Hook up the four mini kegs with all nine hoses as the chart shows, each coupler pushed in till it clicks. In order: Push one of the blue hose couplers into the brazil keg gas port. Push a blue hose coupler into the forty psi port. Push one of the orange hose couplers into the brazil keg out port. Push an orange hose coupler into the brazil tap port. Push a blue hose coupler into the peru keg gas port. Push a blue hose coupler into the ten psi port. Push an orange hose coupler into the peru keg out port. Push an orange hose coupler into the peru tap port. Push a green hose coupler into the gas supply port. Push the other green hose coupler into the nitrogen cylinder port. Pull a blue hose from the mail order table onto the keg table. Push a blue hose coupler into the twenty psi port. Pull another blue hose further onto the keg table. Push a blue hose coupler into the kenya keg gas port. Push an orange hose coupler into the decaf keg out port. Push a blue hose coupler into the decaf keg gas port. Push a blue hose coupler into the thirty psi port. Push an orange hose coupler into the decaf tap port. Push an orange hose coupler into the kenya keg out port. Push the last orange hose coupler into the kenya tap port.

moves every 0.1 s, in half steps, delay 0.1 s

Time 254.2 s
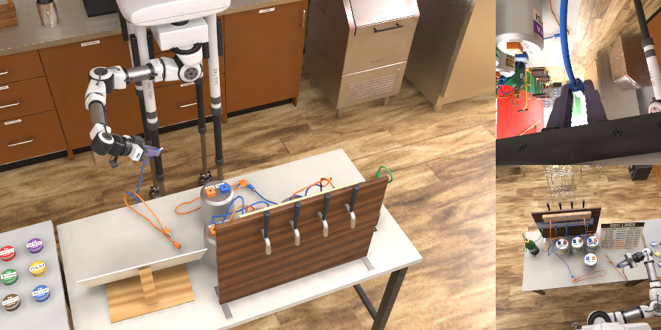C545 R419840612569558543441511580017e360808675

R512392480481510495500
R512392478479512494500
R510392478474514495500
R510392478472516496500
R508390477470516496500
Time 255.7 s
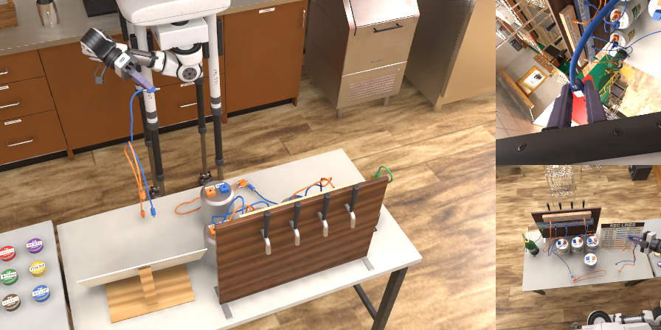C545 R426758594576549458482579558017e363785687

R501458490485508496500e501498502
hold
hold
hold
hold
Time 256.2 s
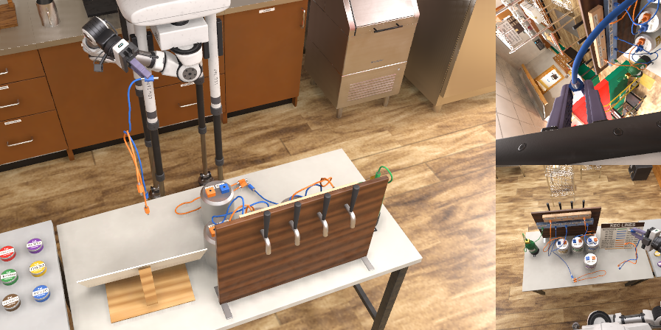C545 R426748592575541447488586549017e363784687

hold
R499502502
hold
hold
hold
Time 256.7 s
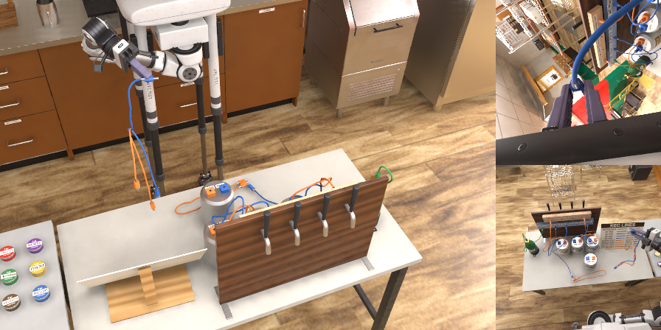C545 R426748592575541448488586549017e363785687

hold
hold
hold
hold
hold
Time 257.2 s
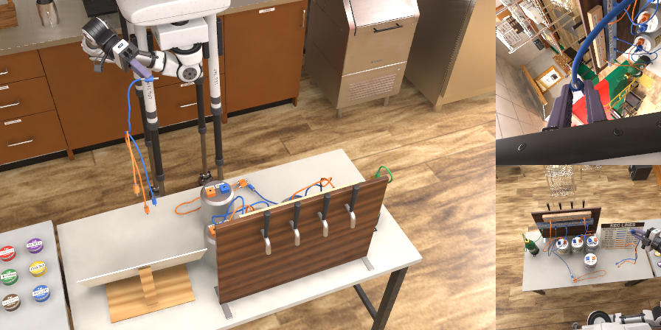C545 R426748592575541448488586549017e363785687

hold
hold
hold
hold
hold
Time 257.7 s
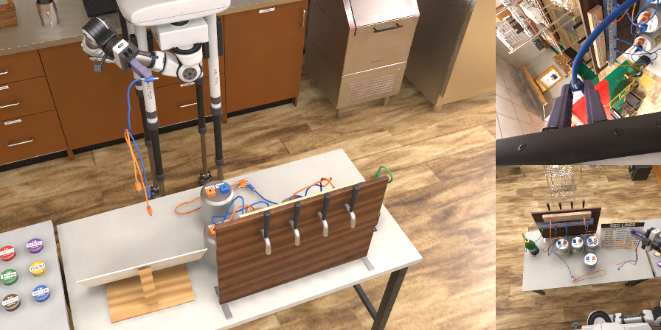C545 R426748592575541448488586549017e363785687

hold
hold
hold
hold
hold
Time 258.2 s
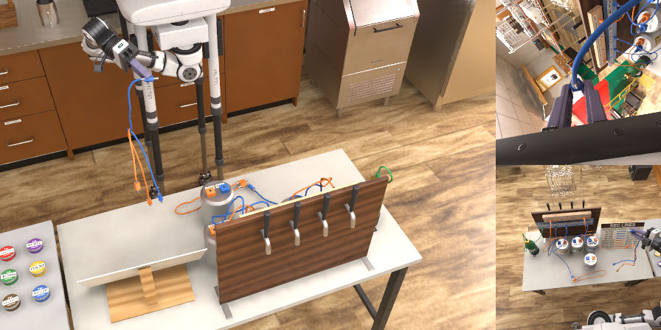C545 R426748592575541448488586549017e363785687

hold
hold
hold
hold
hold
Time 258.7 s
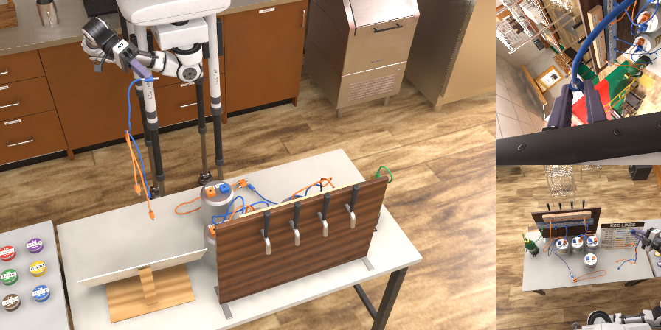C545 R426748592575541448488586549017e363785687

hold
hold
hold
hold
hold
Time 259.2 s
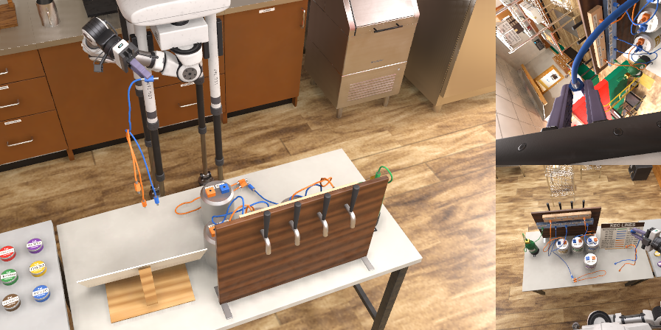C545 R426748592575541448488586549017e363785687

hold
hold
hold
hold
hold
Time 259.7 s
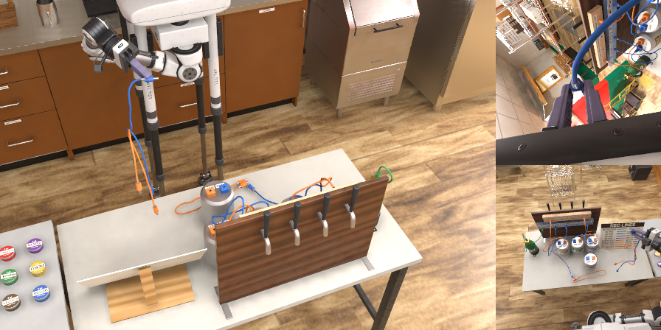C545 R426748592575541448488586549017e363785687

hold
hold
hold
hold
hold
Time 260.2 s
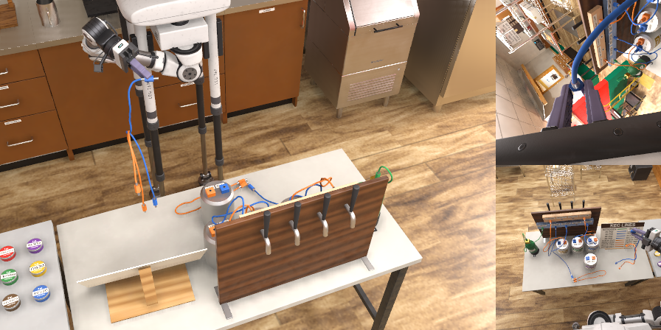C545 R426748592575541448488586549017e363785687

hold
hold
hold
hold
hold
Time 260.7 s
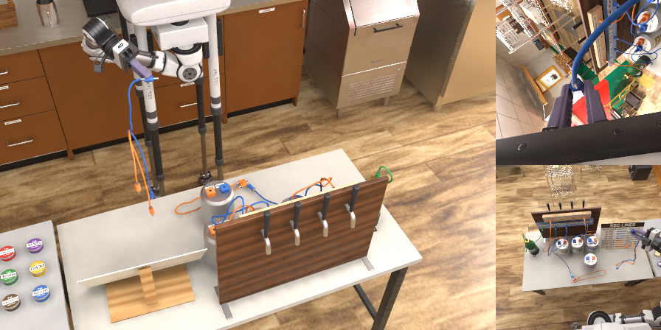C545 R426748592575541448488586549017e363785687

hold
hold
hold
hold
hold
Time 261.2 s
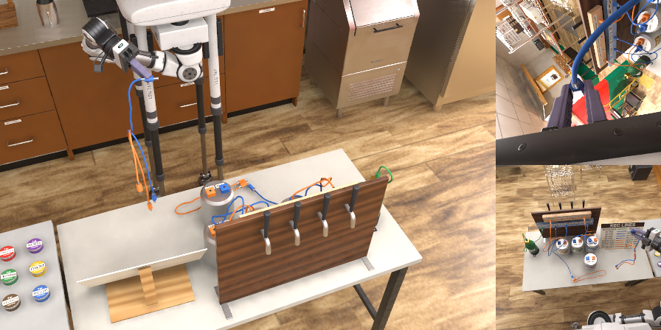C545 R426748592575541448488586549017e363785687

hold
hold
hold
hold
hold
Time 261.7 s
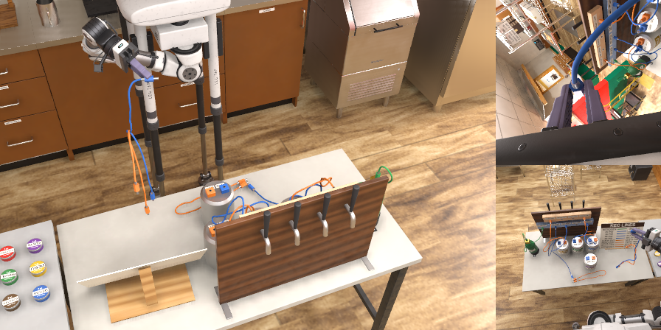C545 R426748592575541448488586549017e363785687

hold
hold
hold
R518500488497500497500
R536500475495500495500
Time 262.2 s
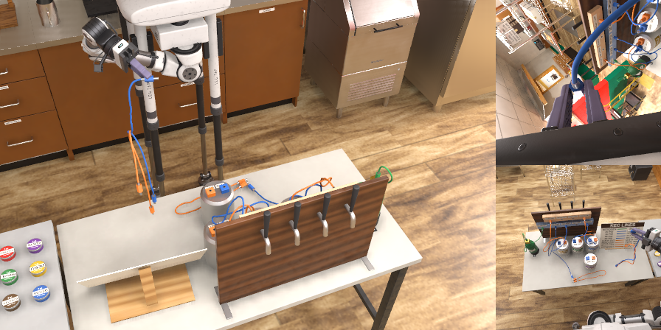C545 R426748592575541448488586549017e363785687

R551500466494500492500
R551500464494500492500
R551500466494500492500
R546500469494500492500
R531500479495500495500
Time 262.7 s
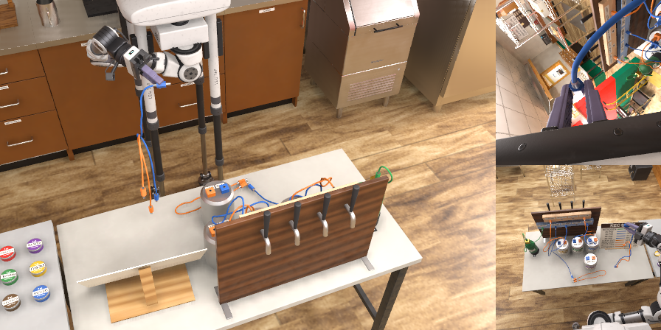C545 R438748584577534446493589545017e365785680

R515498490
R518498488497500497500
R533506478495500495500
R545540465495506495500
R545576457496514499500
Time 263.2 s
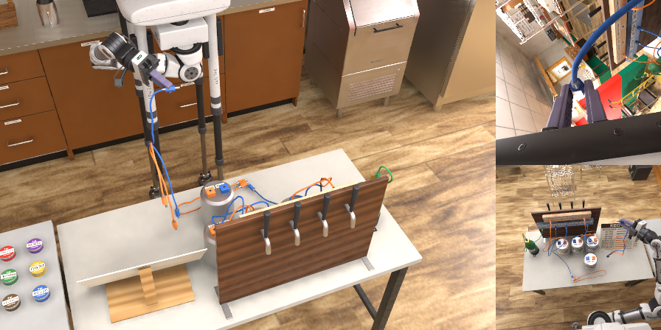C545 R446750578579528445498591542017e367787675

R535598456499516502500
R518606459503514503500
R483602472510508507500
R448594486518500511500
R425586494523494513500
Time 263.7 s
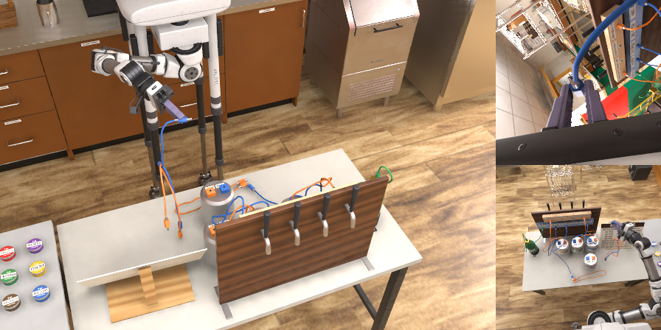C545 R450775568572532438499589546017e364792676

R419580494525490513500
R419578494525488513500
R418576496526488511500
R416574497526488511500
R415572499526486511500
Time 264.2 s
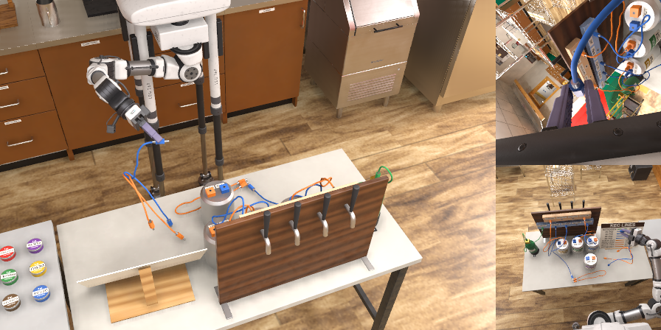C545 R428795567573552454486576563017e363800673

R421576501526486511500
R426584504526486511500
R436590513526486511500
R445596520525486509500
R459602528525486509500
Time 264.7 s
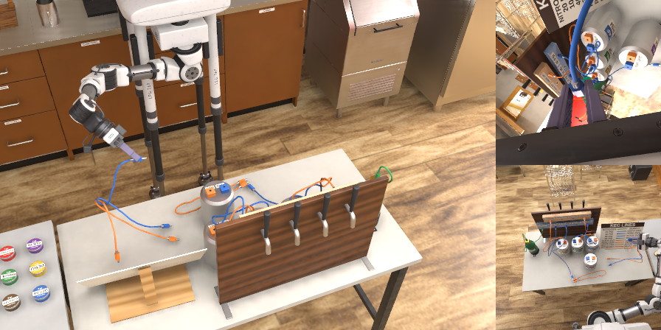C545 R409817569572566478471558576017e365806668

R472604534523484508500
R485604537521484508500
R493602540519486507500
R499604541517488507500
R503604542517488507500
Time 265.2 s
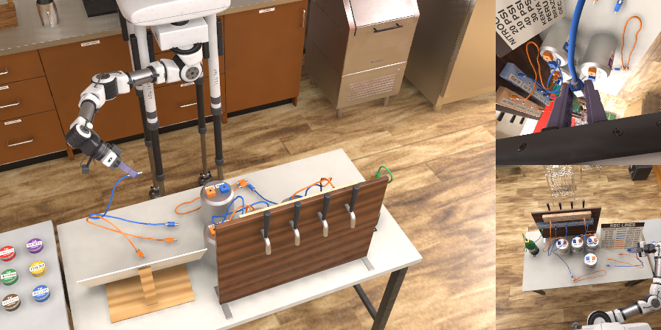C545 R404844578569573500457541581017e364816668

R508604540517488507500
R511604536519490507500
R516604531519492507500
R521602529517494507500
R526602526517494507500
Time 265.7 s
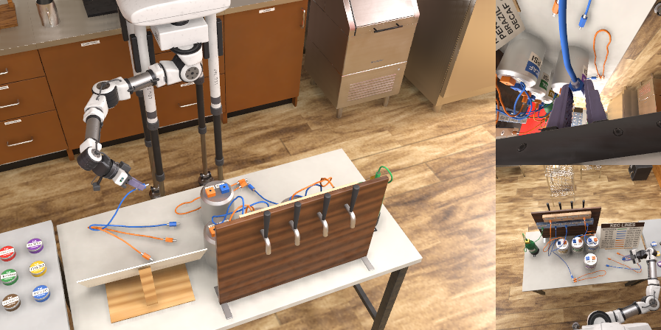C545 R407871588564575518448525582017e364826667

R528602525517494507500
R531602523516496509500
R533602522516496509500
R533600522516496509500
R531598521516496509500
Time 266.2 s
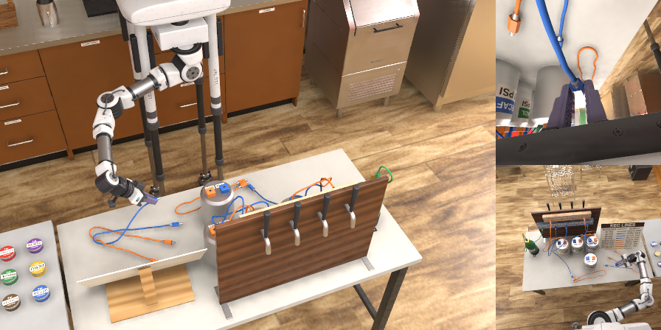C545 R415898594558575532443509582017e369837662

R530586521511498505500
R526572518507498504500
R522560517503500503500
R524556517
R524552517
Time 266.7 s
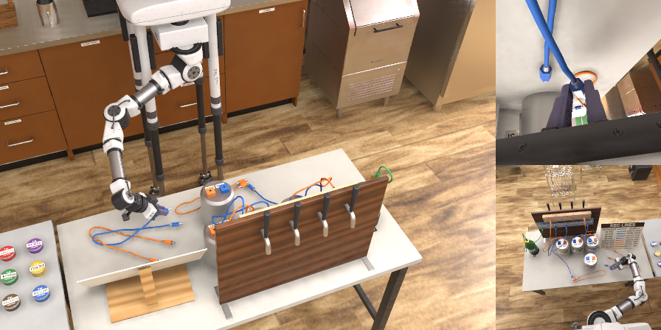C545 R422918599555574539442500581017e373846660

R522548517
R512530510500500500500
hold
hold
R502502501500500500518
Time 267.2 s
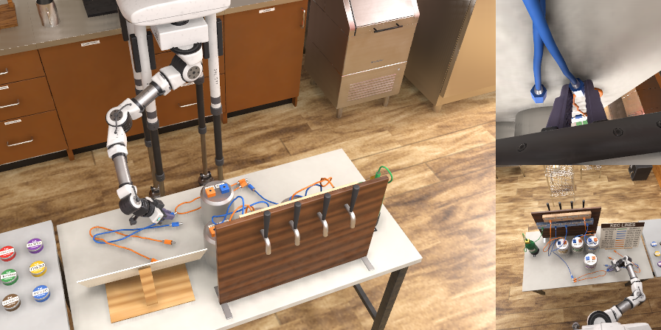C545 R425925601555574539442500581017e374849660

hold
hold
hold
R500502500
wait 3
R505466505498498501500
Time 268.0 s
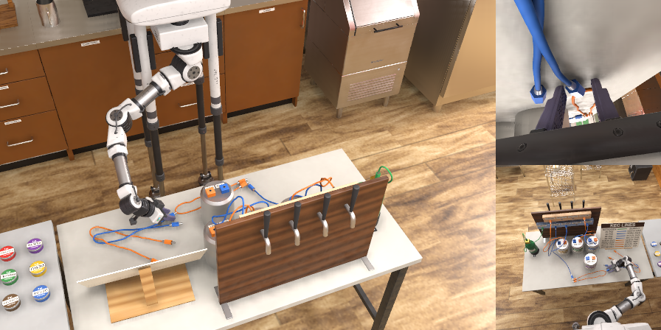C545 R425925601555574539442500581035e374850660

R514436516491494502500
R535434545474482503500
R558454574462470504500e448466558
R575464589460458510500e460462545
R579464588462452516500e482448512
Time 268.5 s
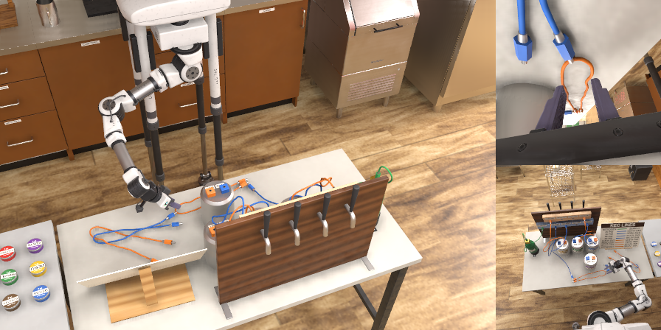C545 R433914610549581533432511573035e365842668

R582464585467448522500e501438482
R582464585472446525500e523438455
R586472586478444525500
R588482587483444524500
R590496585487444523500
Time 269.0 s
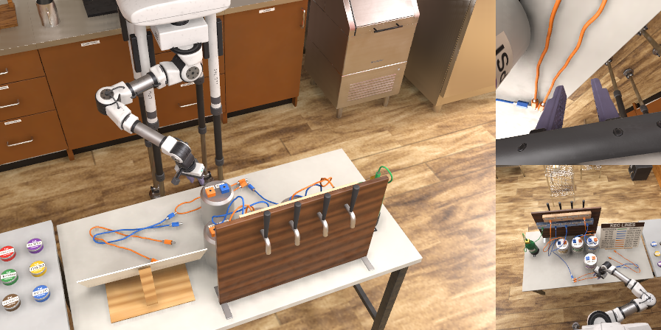C545 R456905635515596522404509525035e371825657

R590506585490444522500
R593516582494444521500
R598522573498444520500
R607524548506442516500e671530421
R614520517512442510500e663536446
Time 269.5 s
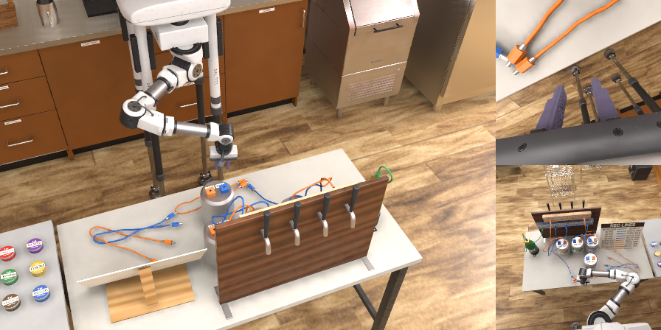C545 R480908655485598516404490475035e408825632

R606512471516448500500e623530470
R590504438519458493500e577522486
R569500430517470490500e547522494
R549498443513478491500e534514497
R528498466506488493500
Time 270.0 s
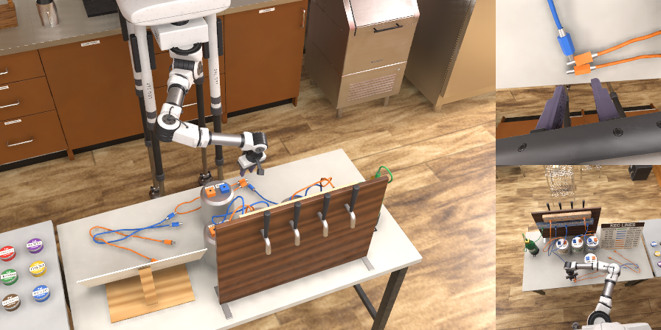C545 R504910645479595523421497439035e430831628

R510500486
hold
hold
R501518496514502510500
R506536493525502522500
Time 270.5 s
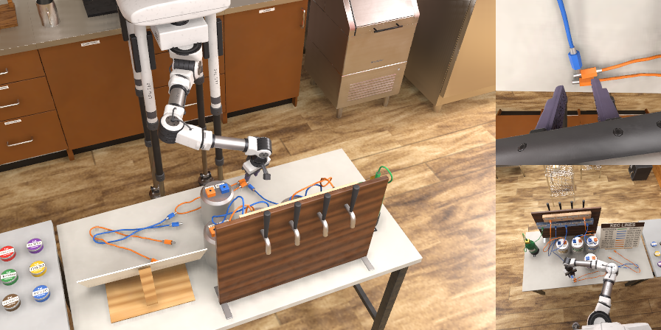C545 R506910642480595524423500436035e432832627

R508550492530502525500
R506552493528502525500
R501552498519502516500
R496548505508502508500
R496530505
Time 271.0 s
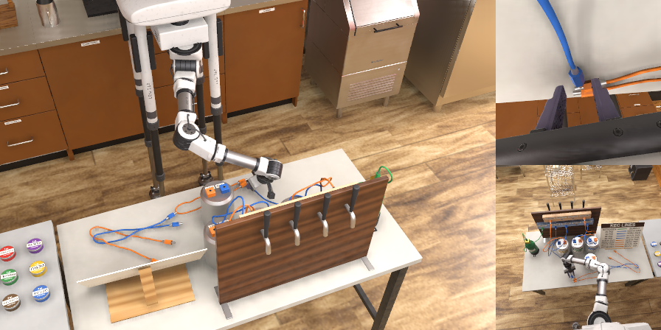C545 R507923641464582545422500438035e446843629

R498512501500500500500
hold
hold
R500500500500500500464
hold
hold
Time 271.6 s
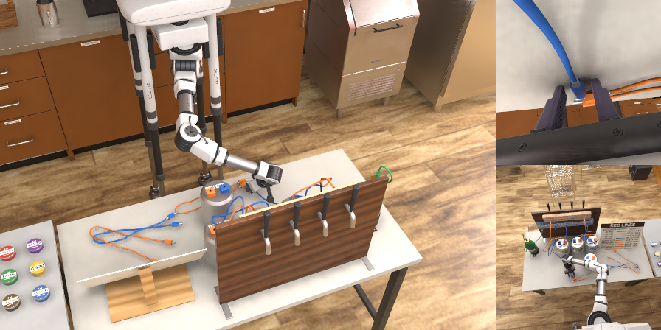C545 R507926641464581546422500438036e446844629

hold
hold
hold
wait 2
R500464500498500499500
R497428503494498500500
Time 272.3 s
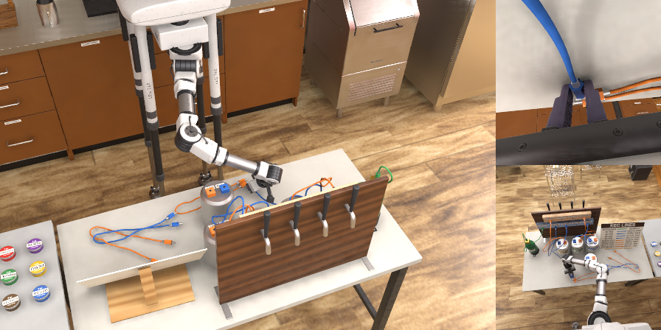C545 R507925641464581546422500438017e445843629

R484402514478496498500
R469396529461492498500e449408488
R459394536449490496500
R454396537443490497500
R456394525440496494500
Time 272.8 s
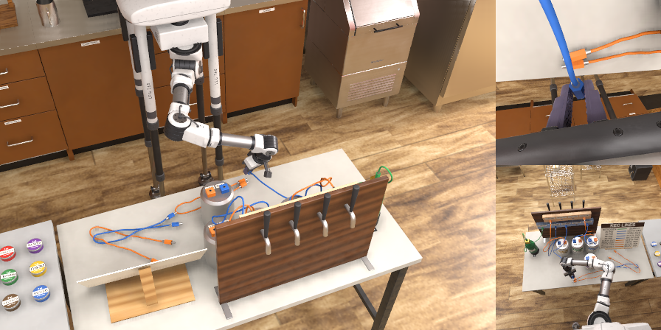C545 R501903646464591521425485436017e436824627

R459390505439500487500e462390518
R466392474444510478500
R474398445448520469500
R484410415459528462500
R492422396466530457500
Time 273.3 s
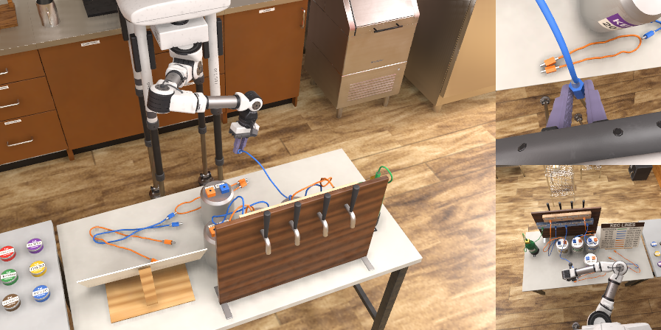C545 R491873642480593470416469457017e416794634

R488434385469532456500
R483446383464536459500
R475464387457538467500e441526517
R467482395452538478500e466544501
R463500409450534486500e487536494
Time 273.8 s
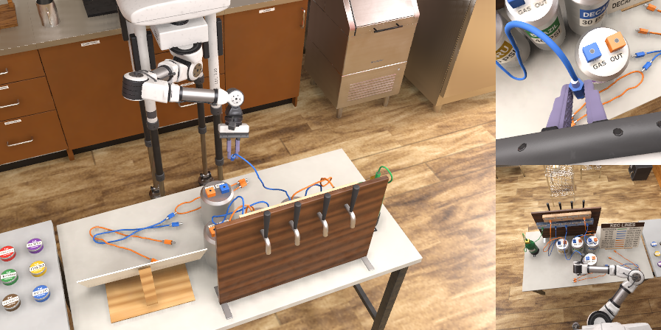C545 R486859613498583444401492492017e398797641

R463510425452530493500
R471524446460524495500
R481536466472516496500e520508487
R490548483486508498500e522508487
R497548495
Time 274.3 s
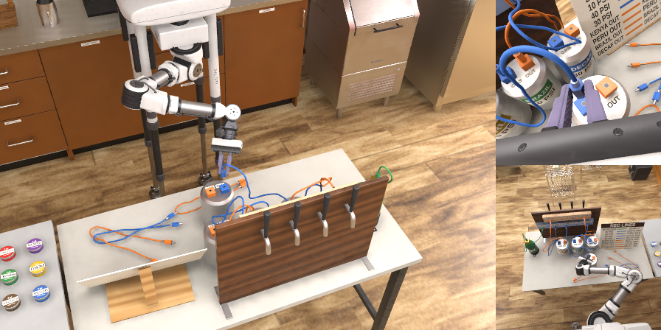C545 R479864598488560421401500515017e401800638

R500534500
hold
hold
hold
hold
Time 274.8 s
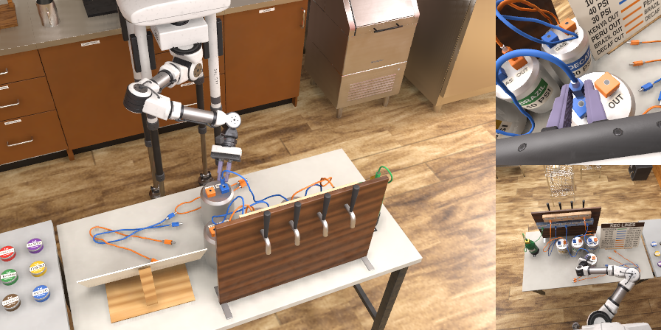C545 R479870597488560421401500516017e402802637

hold
R505502504498500499500
R508506508496500501500
R508506508
R505504505
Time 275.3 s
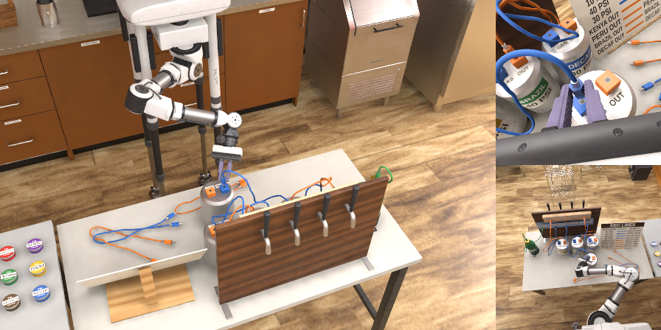C545 R480870598487558420401500515017e403803637

R501508502
R500512500
R500512500
R500508500
R500508500
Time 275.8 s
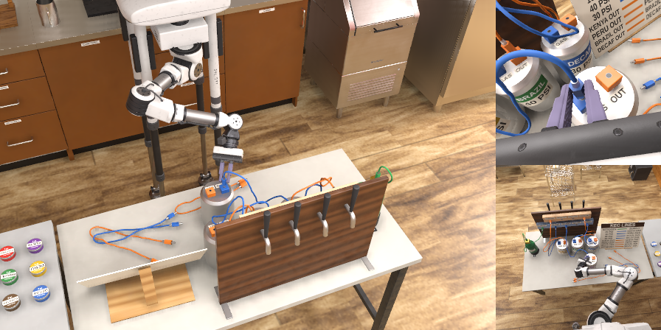C545 R480873599487558420401500516017e404805636

R500508500
R500508500
R500508500
hold
hold
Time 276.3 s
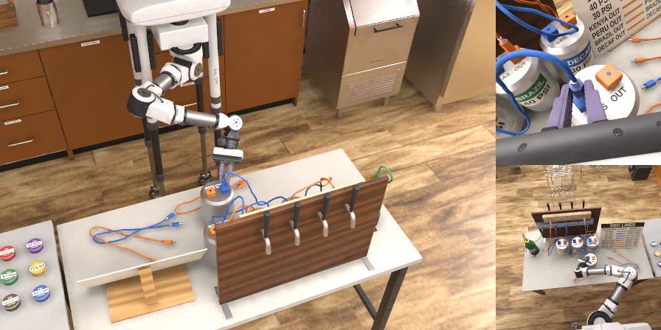C545 R480874599487557419401500516017e405806635

hold
R501510498502500499500
R501516496504500499500
R499524496
R499524496504500499500
R499528496
R500532494
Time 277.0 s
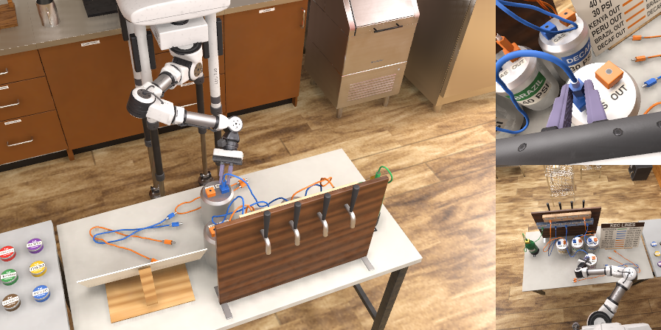C545 R480876599488559420401500516017e405808635

R500524494504500499500
hold
hold
hold
R499518496504500499500
R501510498502500499500
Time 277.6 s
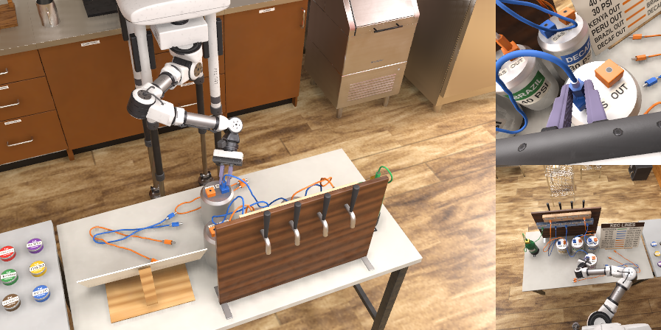C545 R480877599487558420401500516017e405808635

R501504498500500500500
R500500500
hold
hold
R500500500498500499518
hold
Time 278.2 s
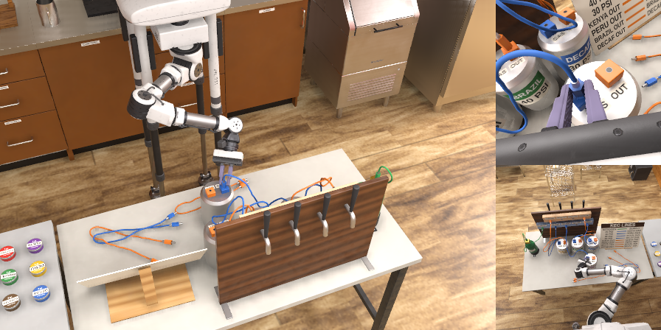C545 R480877599487558420401500516017e405808635

hold
hold
hold
hold
hold
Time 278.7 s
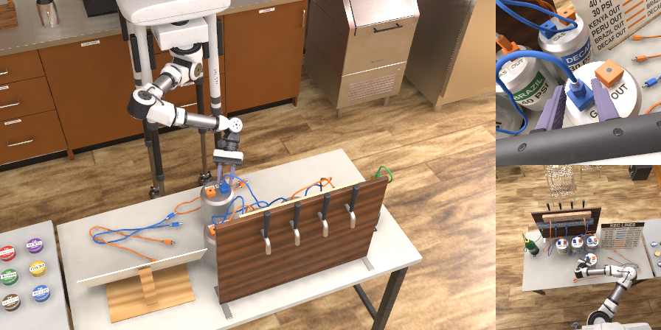C545 R480877599487557419401500516035e405808635

hold
R505474528502500501500e506480502
R503448555506502500500
R480440550522514502500
R446452531543526504500
R415470522558526493500
